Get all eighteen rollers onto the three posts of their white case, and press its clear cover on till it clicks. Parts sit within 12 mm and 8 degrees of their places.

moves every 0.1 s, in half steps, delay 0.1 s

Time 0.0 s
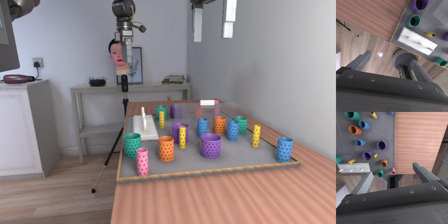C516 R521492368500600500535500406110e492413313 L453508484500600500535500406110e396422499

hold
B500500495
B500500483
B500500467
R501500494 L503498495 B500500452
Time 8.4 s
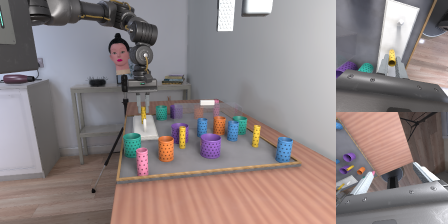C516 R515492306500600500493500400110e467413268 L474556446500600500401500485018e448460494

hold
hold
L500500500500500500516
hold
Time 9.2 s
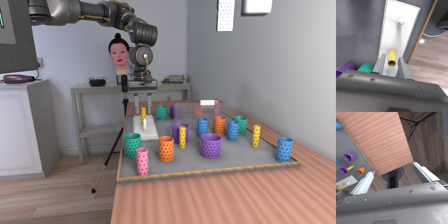C516 R515492306500600500493500400110e467413268 L474556446500600500401500485034e449460494

L500490500
L500478500e496484502
L504462493e501474498
L509450485e511466490
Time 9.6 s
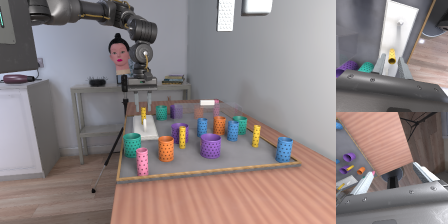C516 R515492306500600500493500400110e467413268 L474552446500600500401500485034e448457494

L525454464e532472475
L544474440e563478452
L556494424e580486434
L563504417e583490422
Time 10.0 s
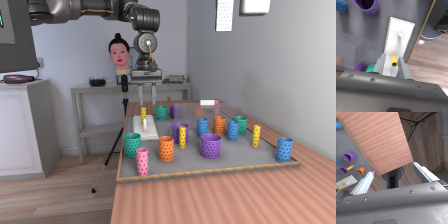C516 R515492306500600500493500400110e467413268 L482545435500600500401500485034e459452485

L561508415
L561506415
L560504417
L560508417
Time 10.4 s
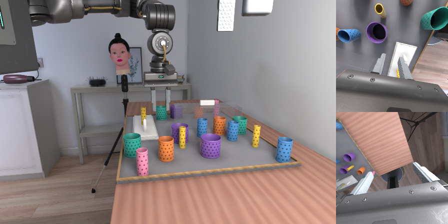C516 R515492306500600500493500400110e466414268 L495547417500600500401500485034e474452468

L560508417
L559508419e546502413
L548510433
L533516454
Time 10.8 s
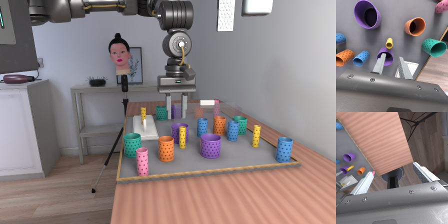C516 R516492306500600500493500400110e467413268 L507549401500600500401500485034e484453450

L516516477
hold
L500502500
hold
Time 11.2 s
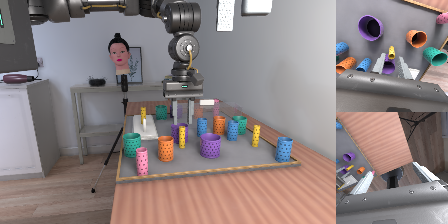C516 R515492306500600500493500400110e467413268 L509551398500600500401500485034e485454447

L500500500
L500502500
L500520500
L499536502
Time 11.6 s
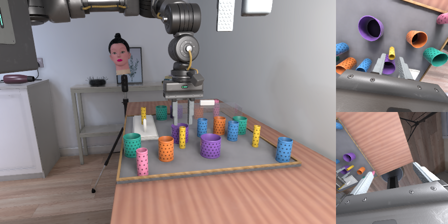C516 R515492306500600500493500400110e467413268 L509552398500600500401500485034e486455447

L499542502
L500534500
L500520500
hold
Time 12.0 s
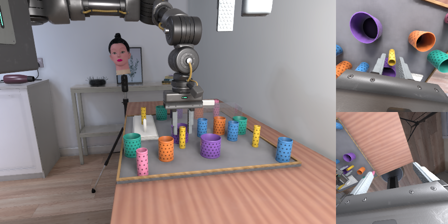C516 R516492306500600500493500400110e467413268 L509559398500600500401500485034e486460446

hold
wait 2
L500500500500500500481
hold
hold
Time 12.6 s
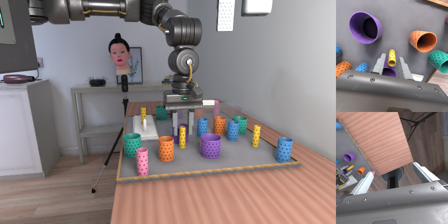C516 R515492306500600500493500400110e467413268 L509559398500600500401500485025e486460446

hold
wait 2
L500492500
L500476500
L500450500
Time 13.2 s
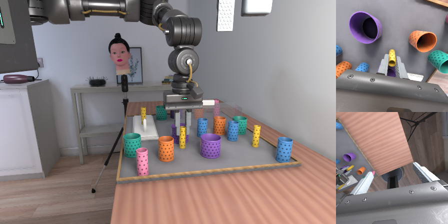C516 R516492306500600500493500400110e467413268 L509558398500600500401500485019e486459446

L499420502e492444509
L488418509e487440518
L468436525
L446462542
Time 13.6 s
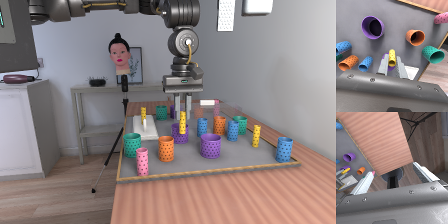C516 R515492306500600500493500400110e467413268 L507544399501600500401501485019e483449451

L431478559
L422488567
L419492568
L420492566e448494574
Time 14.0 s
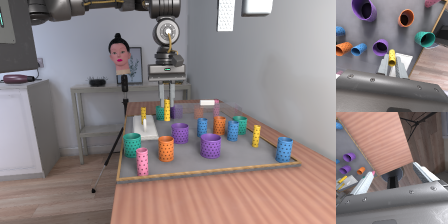C516 R516492307500600500493500400110e467413268 L491539414501600500401501485019e474447467

L422494562e447496568
L435504552e455502554
L459518533e474514535
L482520515
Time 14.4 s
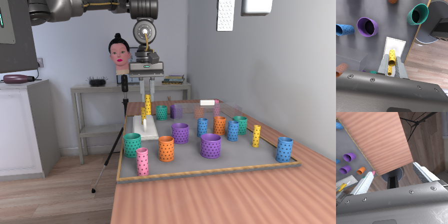C516 R515492306500600500493500400110e467413268 L478540424501600500401501485019e465448478

L495512504
hold
hold
hold
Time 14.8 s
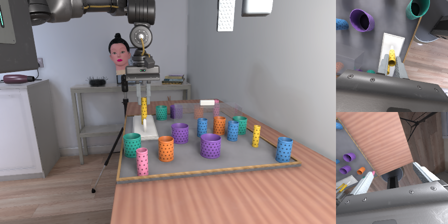C516 R516492306500600500493500400110e467413268 L477542425500600500401500485019e465449479

L500508500
L500520500
L500534500
L501544498
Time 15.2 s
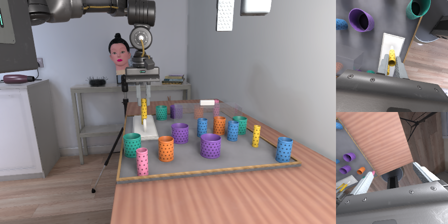C516 R515492306500600500493500400110e467413268 L477544425500600500401500485019e466452478

L499548497
L498546499
L500534500
L500522500
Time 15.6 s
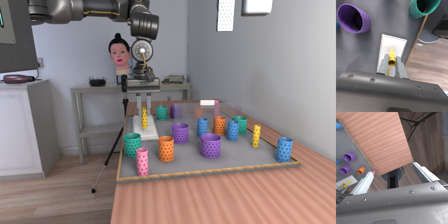C516 R515492306500600500493500400110e467413268 L477554424500600500401500485019e467458477

hold
L500502500
hold
hold
hold
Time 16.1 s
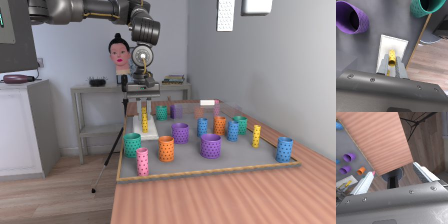C516 R515492306500600500493500400110e467413268 L477556424500600500401500485019e468459477

hold
hold
hold
L500500500500500500516
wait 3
L498492499
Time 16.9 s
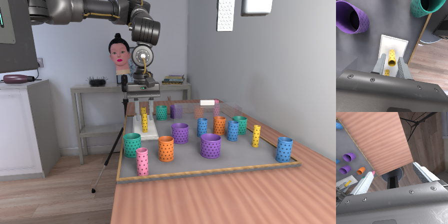C516 R515492306500600500493500400110e467413268 L477556424500600500401500485035e468459477

L498476499
L503456499
L508436498500498500500
L526434492498494499500
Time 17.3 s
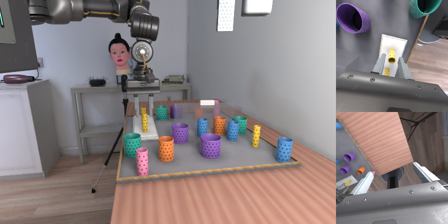C516 R515492306500600500493500400110e467413268 L478550424500600500401500485035e466454478

L559456484495488497500
L588482474492480498500e518488478
L603496469492478498500e529492464
L609500468493476496500
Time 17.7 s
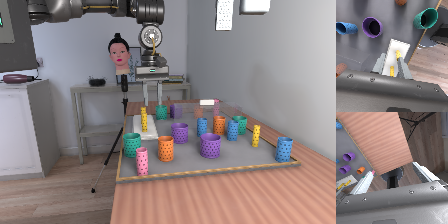C516 R515492306500600500493500400110e467413268 L494542420502600496404501473035e469450474

L610502469491476495500
L608504470491476495500
L608506470491476495500
L609506468493476493500
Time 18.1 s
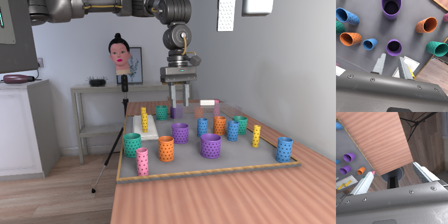C516 R515492306500600500493500400110e467413268 L513542414506599491409501459035e477452464

L611506467493476493500e536512442
L610506469491476495500e535512435
L609506471491476495500e535516428
L608506470493476493500e534522418
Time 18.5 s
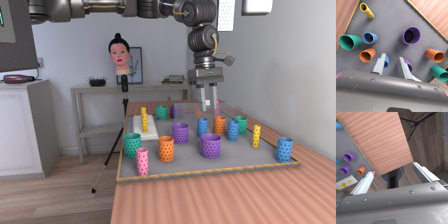C516 R515492306500600500493500400110e467413268 L536543408510599487417501443035e484455451

L610504469493474493500e533524408
L608508470494476494500e534530392
L599514472493478496500e526538373
L580518476493482496500e517544377
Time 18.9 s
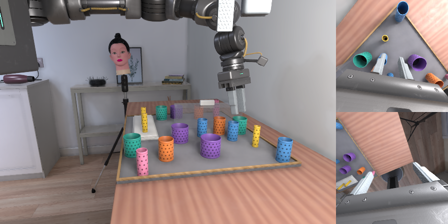C516 R515492306500600500493500400110e466414268 L561545401516597483430499429035e491462428

L549526485498488496500
L523532493
L509522501
L503508502499500497500
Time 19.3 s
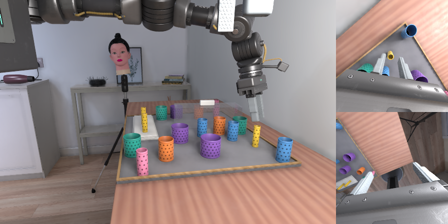C516 R515492306500600500493500400110e467413268 L568550399518597483434499425035e491470413

hold
hold
L500522500
L500542500
